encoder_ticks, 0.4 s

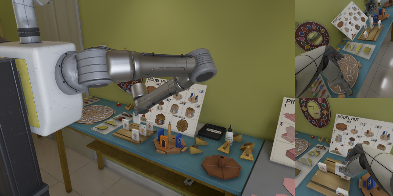R joints 74 55 -112 125 3 -53 145, 558 -71 155, 5 45 -89, 99 -11 0, 0, tips 17 42 134, 17 63 135, 7 48 68, -11 46 60. L joints 100 100 -136 130 57 -14 30, 498 403 222, 0 0 -100, -82 57 0, 104, tips 9 10 133, 25 -112 135, 6 -113 135, -11 -113 131. Torso joints 774. Base. Camera -396 -704 650, 81 48 -33, 50 -86 -3
2892,2673,778,3470,2085,1442,3693,0,17,42,134,17,63,135,7,48,68,-11,46,60,3184,3189,504,3522,2697,1890,2385,104,9,10,133,25,-112,135,6,-113,135,-11,-113,131,774,0,0,2048

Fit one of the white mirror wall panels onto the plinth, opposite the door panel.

2890,2825,770,3422,2064,1630,3647,0,21,77,116,25,27,116,7,48,68,-11,46,60,3184,3189,504,3521,2697,1891,2385,104,9,10,133,25,-112,135,6,-113,135,-11,-113,131,774,0,0,2048
